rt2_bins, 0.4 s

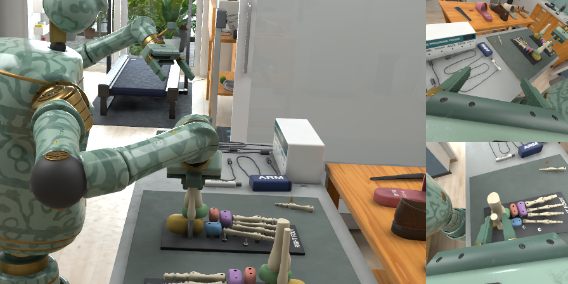R 358 -291 152, 20 68 -71, 96 -27 1, 21. L 462 284 279, 37 -73 -57, -86 -51 9, 110. Base. Camera -12 -1536 635, 30 91 -28, 95 -30 6

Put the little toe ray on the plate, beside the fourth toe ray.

0 128 128 172 128 128 128 206 128 128 128 128 128 128 0 128 128 128
